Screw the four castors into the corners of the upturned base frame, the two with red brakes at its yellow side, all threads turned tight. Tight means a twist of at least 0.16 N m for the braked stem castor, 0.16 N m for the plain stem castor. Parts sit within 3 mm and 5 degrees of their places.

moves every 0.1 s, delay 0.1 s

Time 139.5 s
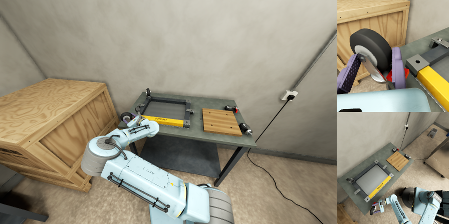C540 R436629396425501567565479573056e446588297

hold
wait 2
R501499501
hold
R500499501
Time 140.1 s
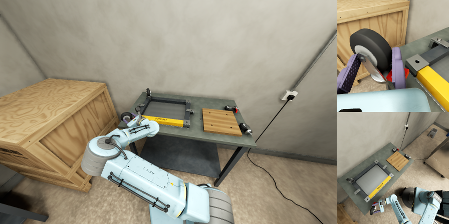C540 R437628397426501567565479573056e446588298

hold
hold
hold
R503500514
R505500528
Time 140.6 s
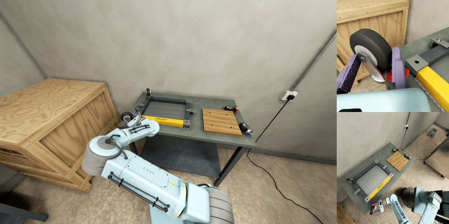C540 R437628397426501567565479573056e446588298

R506500539499500500500
R506500540
R506501540
R506504537
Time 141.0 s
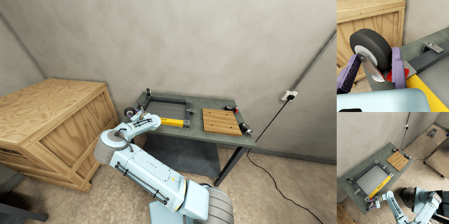C540 R439628412426501567565480573056e450593310

R505506528
R504507519499500501500
R501505508
R500503502
